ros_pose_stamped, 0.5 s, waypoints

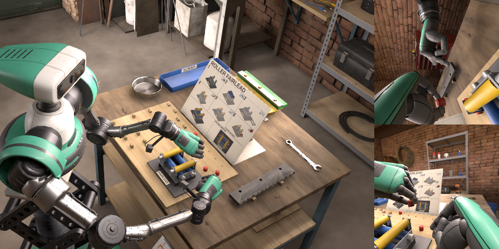R 556 89 122, -26 76 -59, 71 56 42, 0, tips 21 44 80, 18 46 124, 6 44 75, -10 40 66, -23 39 59. L 526 182 163, 52 46 -72, -71 70 -6, 5, tips 16 -33 124, 16 -60 125, 6 -45 63, -10 -43 56, -22 -41 51. Base. Camera 497 -1088 1417, -2 75 -66, 99 9 8
right_pose: {position: {x: 0.5564, y: 0.0892, z: 0.1219}, orientation: {x: -0.306, y: -0.838, z: -0.352, w: 0.283}}
right_gripper: {position: 0.0000}
right_thumb: {thumb_x: 0.0213, thumb_y: 0.0439, thumb_z: 0.0803}
right_index: {index_x: 0.0178, index_y: 0.0465, index_z: 0.1241}
right_middle: {middle_x: 0.0058, middle_y: 0.0436, middle_z: 0.0749}
right_ring: {ring_x: -0.0097, ring_y: 0.0398, ring_z: 0.0658}
right_little: {little_x: -0.0226, little_y: 0.0388, little_z: 0.0594}
left_pose: {position: {x: 0.5259, y: 0.1818, z: 0.1630}, orientation: {x: -0.368, y: 0.851, z: 0.119, w: 0.355}}
left_gripper: {position: 0.0051}
left_thumb: {thumb_x: 0.0156, thumb_y: -0.0325, thumb_z: 0.1240}
left_index: {index_x: 0.0156, index_y: -0.0602, index_z: 0.1250}
left_middle: {middle_x: 0.0065, middle_y: -0.0451, middle_z: 0.0625}
left_ring: {ring_x: -0.0103, ring_y: -0.0430, ring_z: 0.0557}
left_little: {little_x: -0.0217, little_y: -0.0414, little_z: 0.0512}
base: {forward: 0.0000, left: 0.0000, turn_left: 0.000}

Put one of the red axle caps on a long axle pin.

right_pose: {position: {x: 0.5565, y: 0.0892, z: 0.1215}, orientation: {x: -0.306, y: -0.838, z: -0.352, w: 0.283}}
right_gripper: {position: 0.0004}
right_thumb: {thumb_x: 0.0219, thumb_y: 0.0444, thumb_z: 0.0805}
right_index: {index_x: 0.0174, index_y: 0.0482, index_z: 0.1250}
right_middle: {middle_x: 0.0058, middle_y: 0.0436, middle_z: 0.0748}
right_ring: {ring_x: -0.0097, ring_y: 0.0398, ring_z: 0.0657}
right_little: {little_x: -0.0226, little_y: 0.0388, little_z: 0.0593}
left_pose: {position: {x: 0.4987, y: 0.2081, z: 0.1659}, orientation: {x: -0.585, y: 0.788, z: 0.045, w: 0.184}}
left_gripper: {position: 0.0000}
left_thumb: {thumb_x: 0.0161, thumb_y: -0.0428, thumb_z: 0.1210}
left_index: {index_x: 0.0171, index_y: -0.0496, index_z: 0.1214}
left_middle: {middle_x: 0.0064, middle_y: -0.0451, middle_z: 0.0624}
left_ring: {ring_x: -0.0105, ring_y: -0.0434, ring_z: 0.0554}
left_little: {little_x: -0.0213, little_y: -0.0414, little_z: 0.0512}
base: {forward: 0.0001, left: 0.0000, turn_left: 0.000}
